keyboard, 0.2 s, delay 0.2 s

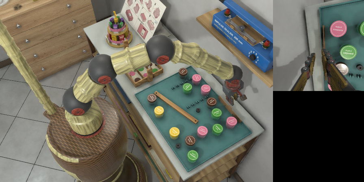R 418 1253 791, 23 97 13, -86 26 -44, 20. Base. Camera 2199, -7 82 57, 100 8 0

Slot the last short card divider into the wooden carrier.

> a1 f15 s3 k2 j3
